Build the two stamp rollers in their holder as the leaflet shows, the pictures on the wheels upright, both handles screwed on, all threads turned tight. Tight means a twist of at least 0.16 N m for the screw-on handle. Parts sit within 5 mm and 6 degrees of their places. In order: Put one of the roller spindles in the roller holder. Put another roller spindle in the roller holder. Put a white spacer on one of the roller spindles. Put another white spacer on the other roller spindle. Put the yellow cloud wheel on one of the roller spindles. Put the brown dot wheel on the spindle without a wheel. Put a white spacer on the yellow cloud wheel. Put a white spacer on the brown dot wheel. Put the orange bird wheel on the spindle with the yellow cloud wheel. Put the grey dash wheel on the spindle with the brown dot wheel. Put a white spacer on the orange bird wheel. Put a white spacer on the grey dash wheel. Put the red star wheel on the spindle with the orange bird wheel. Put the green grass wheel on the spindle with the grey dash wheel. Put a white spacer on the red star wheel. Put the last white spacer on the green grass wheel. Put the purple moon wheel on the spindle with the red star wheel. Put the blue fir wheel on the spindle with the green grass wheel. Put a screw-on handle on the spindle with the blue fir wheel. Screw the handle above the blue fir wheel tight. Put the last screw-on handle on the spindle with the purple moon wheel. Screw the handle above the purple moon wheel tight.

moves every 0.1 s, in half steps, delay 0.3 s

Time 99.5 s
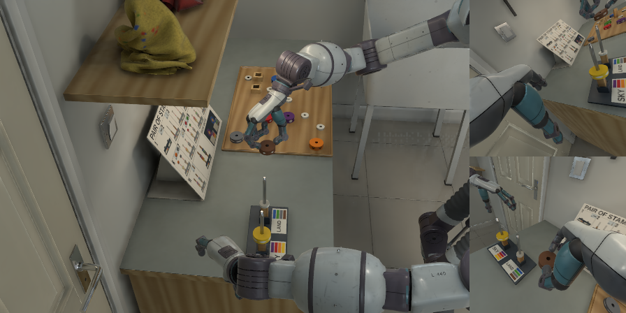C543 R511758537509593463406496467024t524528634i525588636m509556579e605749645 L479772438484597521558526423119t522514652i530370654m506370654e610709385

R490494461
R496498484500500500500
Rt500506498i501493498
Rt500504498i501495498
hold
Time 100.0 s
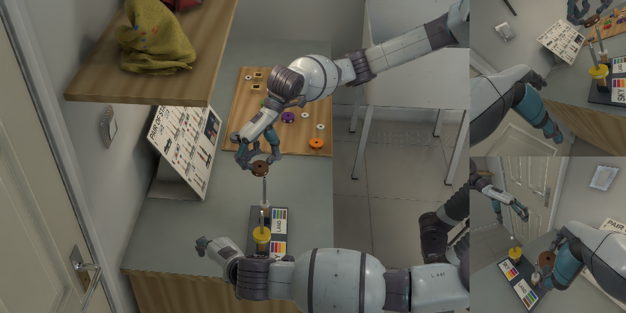C543 R505754513510593464407495463024t524528634i525588636m509556579e593746627 L479772437485597521558526423119t522514652i530370654m506370654e610709385

Rt500504499
Rm500500501
hold
hold
R510500487498500501500
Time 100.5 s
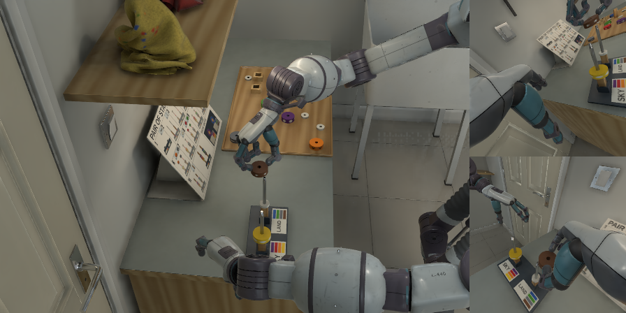C543 R505754513510593464407495463024t524528633i525588636m509556579e592746626 L480772438484597521558526423119t522514652i530370654m506370654e610709385

R519500473496500502500
R521506472
R512512482
R505516491
R501522497
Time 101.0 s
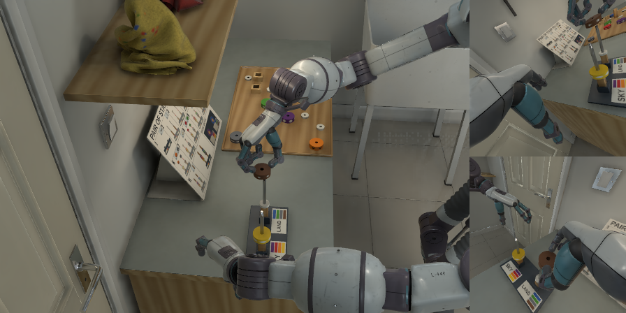C543 R507754510509592462407494463024t524528634i525588635m509556580e593747625 L479772438484597521558526423119t522514652i530370654m506370654e610709385

R500538500
R501556502
R501570502
R500574500
R500574500
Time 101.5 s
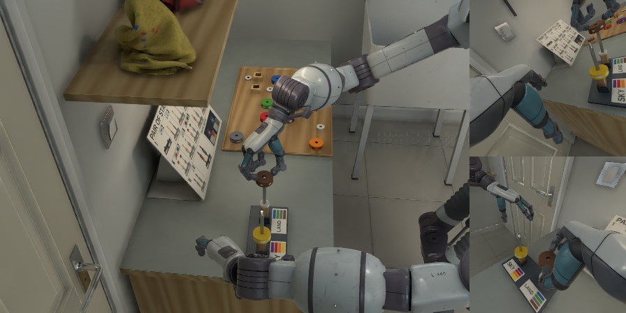C543 R508761508509592462407494463024t524528634i525588635m509556580e595750624 L479772438484597521558526423119t522514652i530370654m506370654e610709385

R500570500e522522502
R500556500e516516502
R500538500e512512502
R500518500e507506501
hold
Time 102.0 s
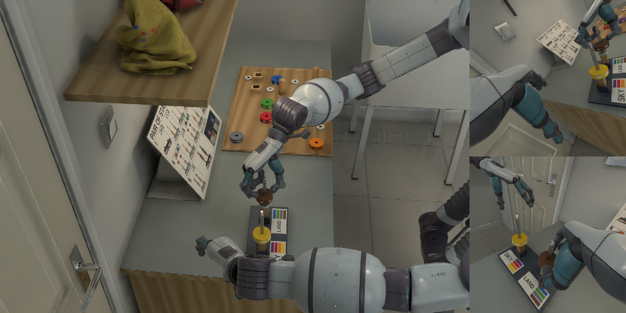C543 R508779508509592462407494463024t524528634i525588635m509556580e601757623 L480772438484597521558526423119t522514652i530370654m506370654e610709385

hold
hold
Rt500503499i500496499
Rt500501500i500499500
Rt500499500i500501500
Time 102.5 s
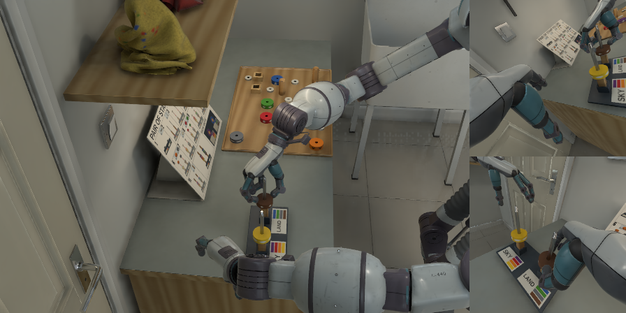C543 R508783508509592462407494463024t524528634i525588635m509556580e602758623 L480772438484597521558526423119t522514652i530370654m506370654e610709385

hold
Rt500498500i500501500
Rt500497500i500504500m500499504
Rt498494505i498507504m500500507
Rt497495506i498506505m500500507
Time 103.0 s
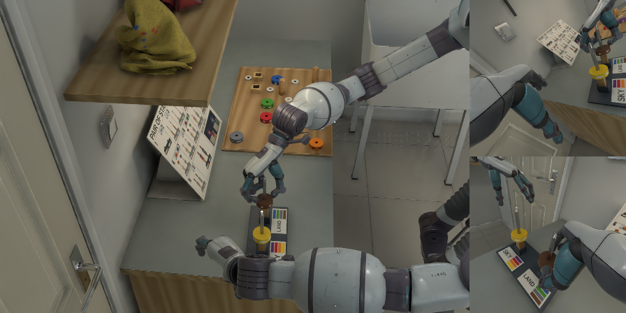C543 R508783508509592462407494463025t524527634i525589636m509556580e602758623 L480772438484597521558526423119t522514652i530370654m506370654e610709385

Rm500500507
Rm500499506
hold
Rm500500503
R499496503t502500499
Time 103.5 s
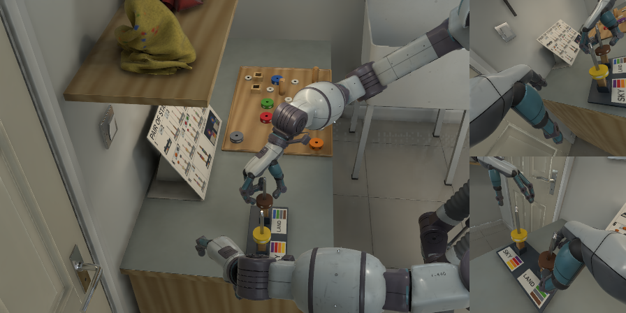C543 R508783508509592462407494463034t521521639i523596640m509555589e602758623 L480772438484597521558526423119t522514652i530370654m506370654e610709385

R499474507
R500454522
R512448556498496501500
R528462592497490499500
R543488619499484498500
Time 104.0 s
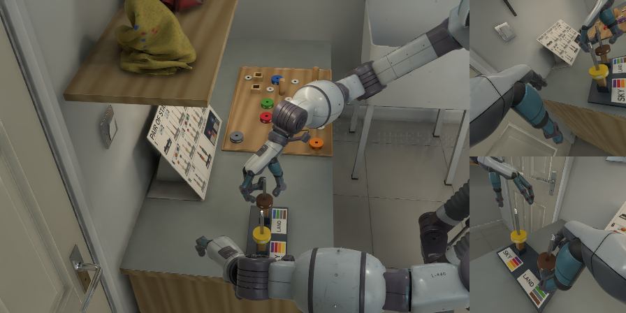C543 R508779509509592462407494463034t523521639i523596641m509555593e602758624 L479772438484597521558526423119t522514652i530370654m506370654e610709385

R552510626499482498500
R559526627497480499500
R559528625497480497500e576478609
R557526626498480496500
R558526628498482496500
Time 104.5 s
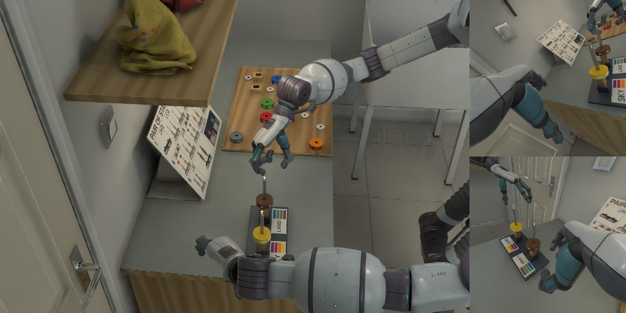C543 R517775534512592463411493454034t523521639i523596641m509555593e610754644 L480772438484597521558526423119t522514652i530370654m506370654e610709385

R558528628497482497500
R559528627497480497500
R559528625499480498500
R557528626499480498500
R557528626498482496500
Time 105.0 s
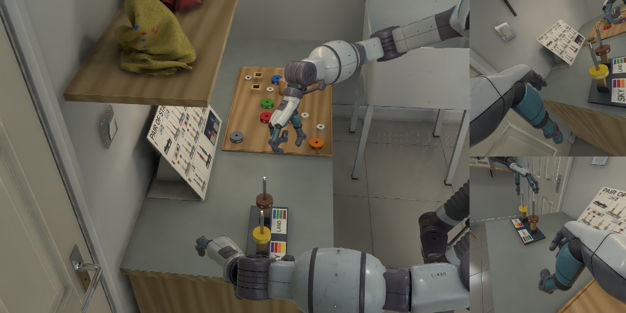C543 R532781566518591464420492440034t523521639i523596641m509555593e630748669 L480772438484597521558526423119t522514652i530370654m506370654e610709385

R558528628498482496500
R558528628498480496500
R557526626497480499500
R555526622497482499500e552462537
R552524610499484498500e544464532
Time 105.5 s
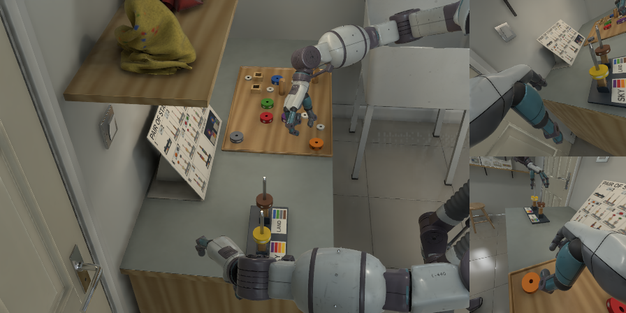C543 R547787598524591466431492428034t523521639i523596641m509555593e649739685 L480772438484597521558526423119t522514652i530370654m506370654e610709385

R538518586499488498500e528474521
R526514556501490497500
R512508528
R504504509501498497500
hold
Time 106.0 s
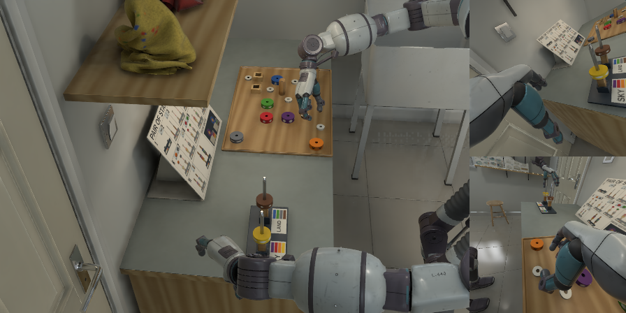C543 R559793624528590468441490420034t523521639i523596641m509555593e662730694 L480771438484597521558526423119t522514652i530370654m506370654e610709385

hold
hold
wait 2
R511518489t501503494i501497494
R519534479t501505494i501495494
R524550475
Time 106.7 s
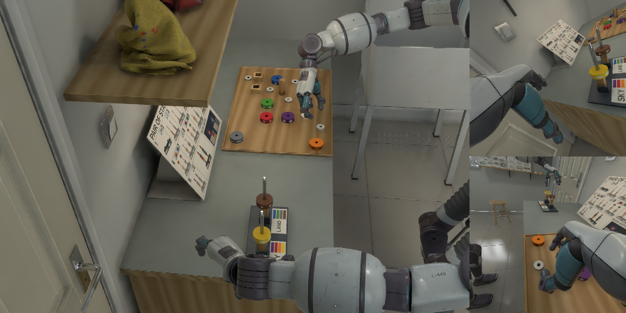C543 R560793626530590469442492419034t523521639i523596641m509555593e663730694 L480772438484597521558526423119t522514652i530370654m506370654e610709385

R519550479t501503499i501496499
R512546488t500502500i500495500
R505534496t500502500
R500518500t500502500i500497500
Rt500501500i500500501
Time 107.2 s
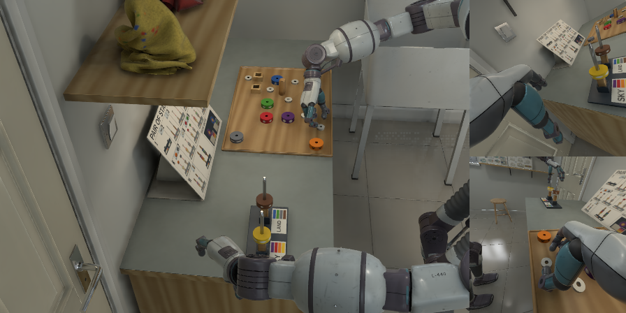C543 R565803621530590469442492419026t524526633i525590635m509555593e665733693 L480772438484597521558526423119t522514652i530370654m506370654e610709385

Rt500502500i500498500m500500499
Rt500501500i500499500m499500500
Rt500504500i500498500
Rt500505500i501496500
R500502500i501495500
Rt500503500i501495500
Rt500502500i500495500
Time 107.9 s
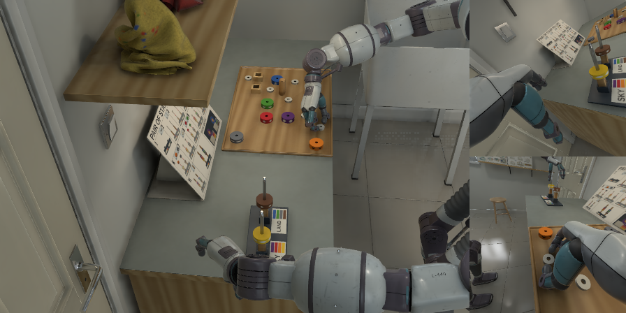C543 R565806621530590469442492419020t524529633i525585635m508555592e665735692 L480772438484597521558526423119t522514652i530370654m506370654e610709385

Rt500502500i500495500
Rt500503500i500495500
Rt500499500i500499500
Rt500501498i500498498m501500499
Rt500503498i501496498m501500496
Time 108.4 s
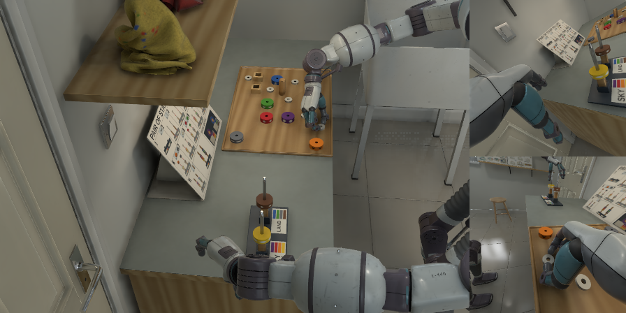C543 R565807621530590469442492419012t524534633i526578635m508555593e665735692 L480772438484597521558526423119t522514652i530370654m506370654e610709385

Rt500503499i500497499
Rt500504499i501495498m500500496
Rm500500496
R500502500t500505498i501493497m500500496
Rt500506498m500500496
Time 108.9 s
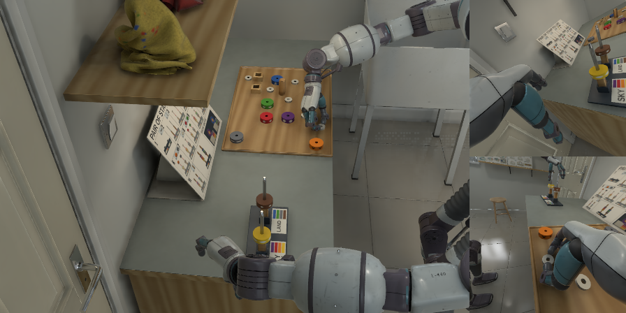C543 R565807621530590469442492419011t524535633i526578636m509555589e665735692 L480772438484597521558526423119t522514652i530370654m506370654e610709385

hold
Rm500500496
hold
R500500500m500500496
R500488500
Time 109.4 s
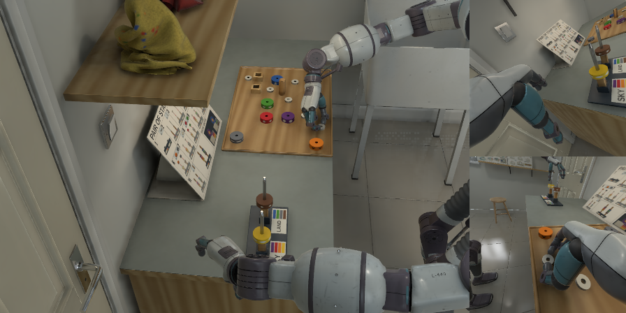C543 R565807621530590469442492419011t524535633i526578636m509555584e665735692 L480772438484597521558526423119t522514652i530370654m506370654e610709385

R499468498
R496444491
R490432476500502500500
R474430444500508500500e477486503
R460434410497514499500
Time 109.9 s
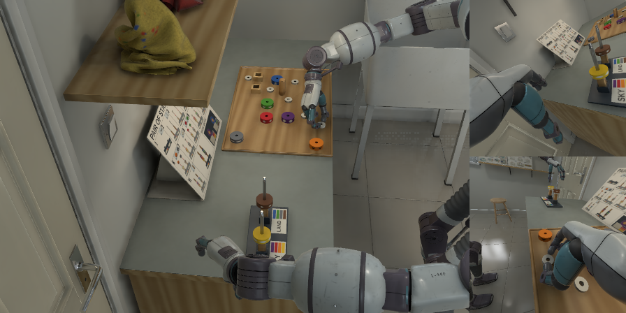C543 R565802621530590469442492419011t524535634i526578636m509555579e665734692 L479772438484597521558526423119t522514652i530370654m506370654e610709385

R451438388497516499500
R450444384500518500500
R447444383501518502500
R450444384499518503500
R449444383498516501500
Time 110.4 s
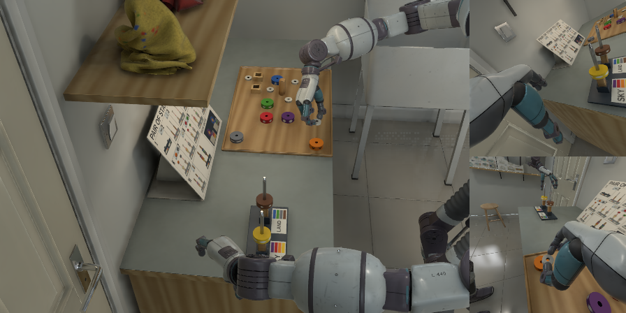C543 R556786602528590466435492425011t524535634i526578636m509555579e659733691 L480772438485597521558526423119t522514652i530370654m506370654e610709385

R449444383498516501500
R447444383501518502500
R450446384501518502500e417520441
R449448383499518503500e414518434
R448452381499518503500
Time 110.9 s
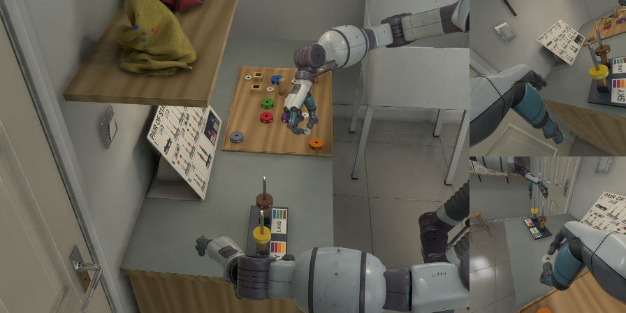C543 R543772572523590463424492435011t524535634i526578636m509555579e640741681 L480772438484597521558526423119t522514652i530370654m506370654e610709385

R447458379501518502500
R447462377501518502500
R446470375501518502500
R446476375501518502500
R446484375501518502500
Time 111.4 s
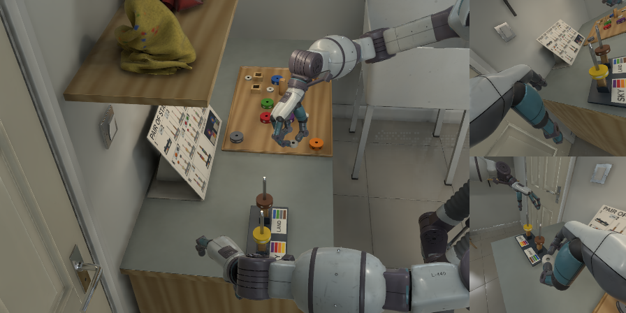C543 R530759542517590460415492447011t524535634i526578636m509555579e618746662 L480772438484597521558526423119t522514652i530370654m506370654e610709385

R445490373499518503500
R445498373499518503500
R445502373501518502500e446500380
R447506379501518502500e453494383
R451508388501516502500e463494390
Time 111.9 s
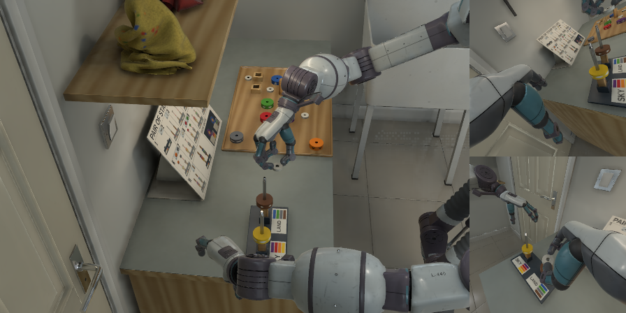C543 R516754510511590457409492460011t524535634i526578636m509555579e598749634 L480772438485597521558526423119t522514652i530370654m506370654e610709385

R463510416501512502500e477498414
R475508445502508504500e488498444
R488504477500506504500
hold
R501506502
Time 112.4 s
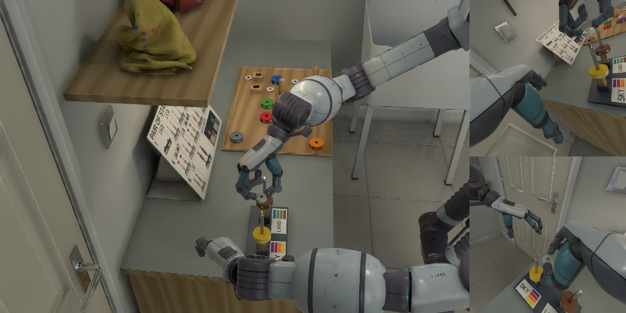C543 R504755483506590457404493472011t524535634i526578636m509555579e587747606 L480772437485597521558526423119t522514652i530370654m506370654e610709385

hold
hold
hold
hold
hold
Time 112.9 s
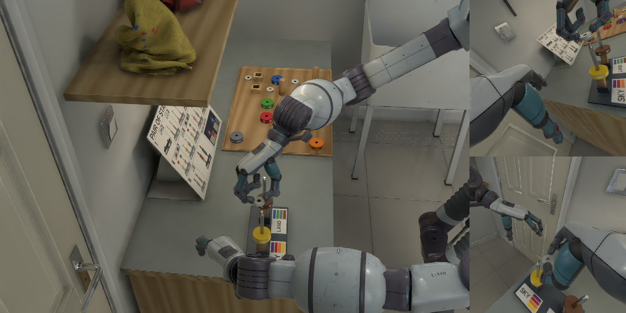C543 R503756481503590457404491474011t524535634i526578636m509555579e587748603 L480772438484597521558526423119t522514652i530370654m506370654e610709385

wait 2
R506502482
R510506468
R510512468
R506518482
R502522495
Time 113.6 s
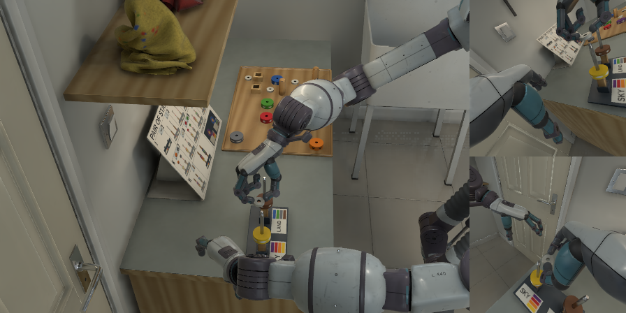C543 R503756480503590457404491474011t524535634i526578636m509555579e587748602 L479772438484597521558526423119t522514652i530370654m506370654e610709385

R500530500
R501548502
R502566499e519522503
R500576500e521524504
R500574500e522524502
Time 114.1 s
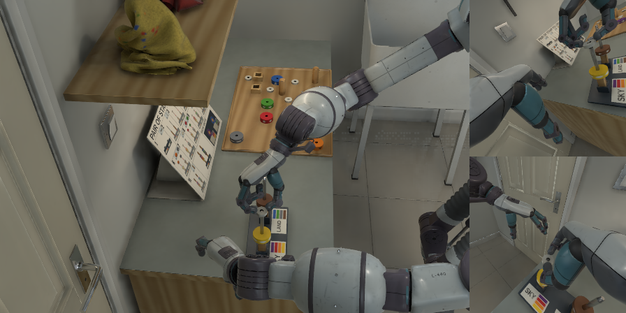C543 R505761476504590457404491474011t524535634i526578636m509555579e588750599 L480772438484597521558526423119t522514652i530370654m506370654e610709385

R502562499e519522499
R500542500
R500520500
hold
hold
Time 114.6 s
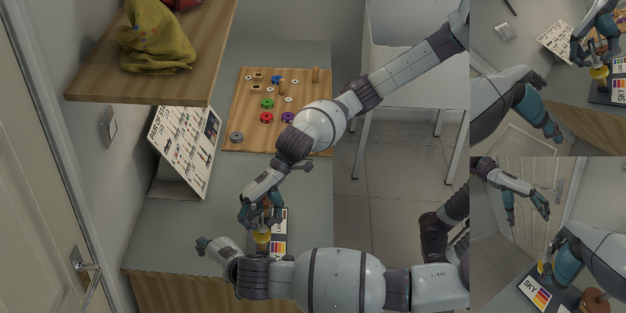C543 R505778476504590457404491473011t524535634i526578636m509555579e593756599 L479772438484597521558526423119t522514652i530370654m506370654e610709385

hold
Rt500504498i501495498m500501500
Rt500501499i500498499
Rt500499500i500501500m500499500
Rm500499500
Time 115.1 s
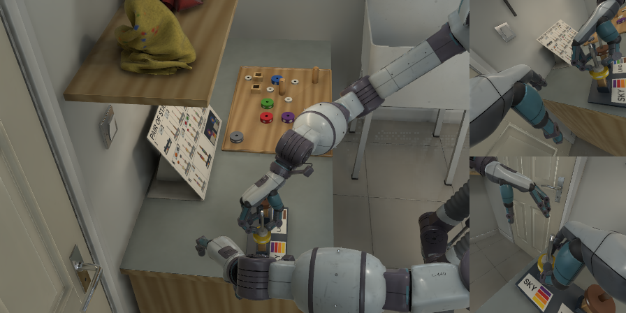C543 R505781476503590457404491474011t524535634i526578636m509555579e594757599 L480772438484597521558526423119t522514652i530370654m506370654e610709385

Rt500498500i500501500
Rt500497500i499505500m500500503
Rt500494501i499508500m500500507
Rt500496500m500500510
Rt500499500m500499509
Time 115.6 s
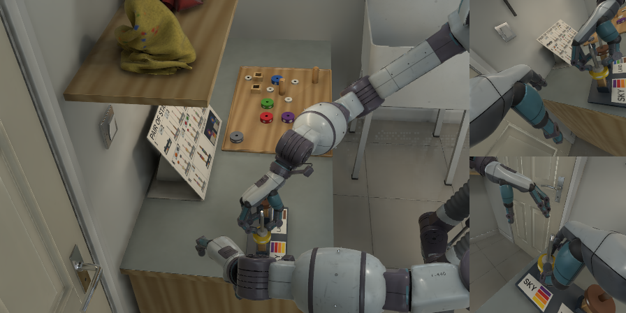C543 R505781476503590457404491474012t524534634i526579636m509555579e594757599 L480772438484597521558526423119t522514652i530370654m506370654e610709385

Rt500501499m500500507
hold
hold
R499496503
R499476509
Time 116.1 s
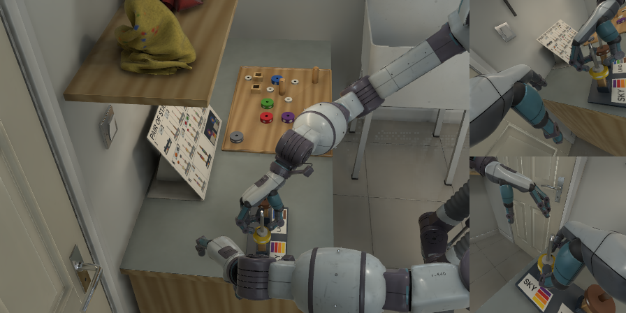C543 R505781476503590457404491474020t524530634i525586636m509554591e594757599 L480772438484597521558526423119t522514652i530370654m506370654e610709385

R504452520
R526432546500504500500
R552432572500508500500
R576446590499510498500e534514586
R590462597499512498500e547520593
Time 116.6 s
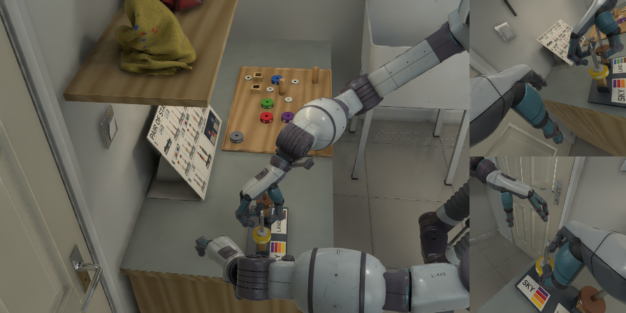C543 R505774478503590457404491474020t524530633i525586636m509554592e593756601 L479772437484597521558526423119t522514652i530370654m506370654e610709385

R592476602501514497500e557522595
R590486606501514497500e565522594
R582492613501514497500e569516597
R573498619501514497500e575510601
R563508625501514497500e582502602
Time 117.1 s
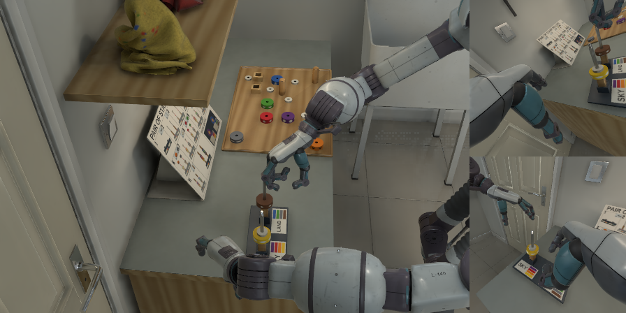C543 R525763502498590456402490485020t524530633i525586636m509554592e603760622 L480772438484597521558526423119t522514652i530370654m506370654e610709385

R552512630501514497500e587494605
R543522634501514497500e592486607
R535530635501514497500e596478605
R526534634502514499500e597468603
R519536635502514499500e599460597
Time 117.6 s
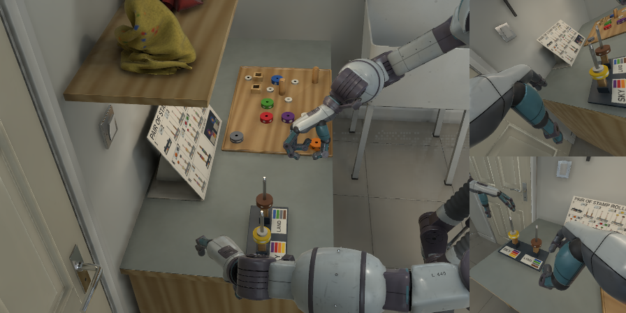C543 R541763533492590457400491498020t524530633i525586636m509554592e624762647 L479771438484597521558526423119t522514652i530370654m506370654e610709385

R515538635502514499500e599452591
R515540635501514497500e596444586
R516538632499514498500e595438582
R516538632500514500500e592432574
R515538635500516500500e589426567
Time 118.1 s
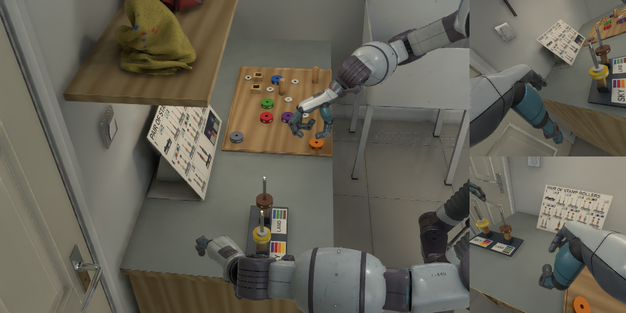C543 R547772567487590459401491510020t524530633i525586636m509554592e649754673 L480771438484597521558526423119t522514652i530370654m506370654e610709385

R515536635500516500500e582420561
R517538634502514499500e575416555
R516538632502514499500e566416548
R514538633500514500500e558414541
R516540632500514500500e551418535
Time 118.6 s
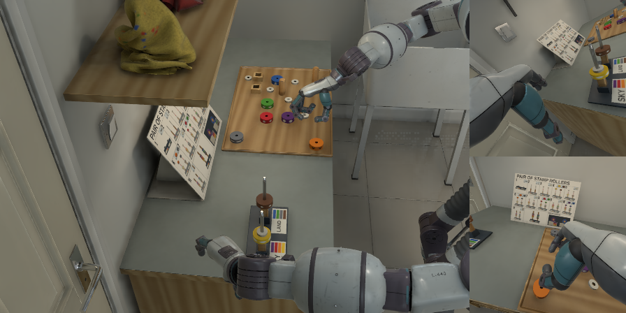C543 R550781601483590460403492523020t524530633i525586636m509554592e672736692 L480772438484597521558526423119t522514652i530370654m506370654e610709385

R514536628500514500500e542424528
R514534616500514500500e531434522
R508524588502510499500e519454514
R507516558502506499500
R503508527
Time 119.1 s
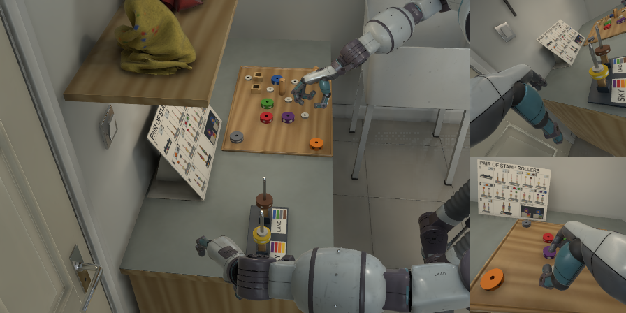C543 R554791635478590462406492534020t524530633i525586636m509554592e686715702 L480772438484597521558526423119t522514652i530370654m506370654e610709385

hold
hold
hold
hold
hold
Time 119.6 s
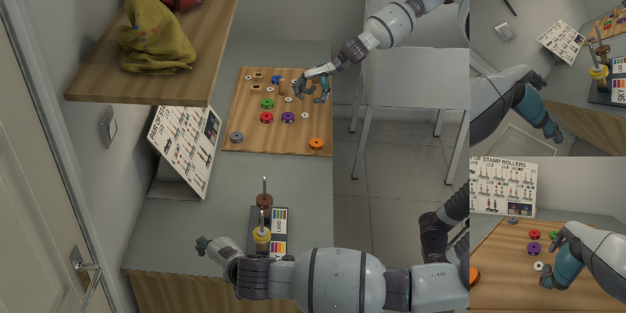C543 R555794645477590464408492538020t524530633i525586636m509554592e689708704 L480772438484597521558526423119t522514652i530370654m506370654e610709385

hold
R493516488
R486534478
R486550471
R486550478
R492544486
R498534494
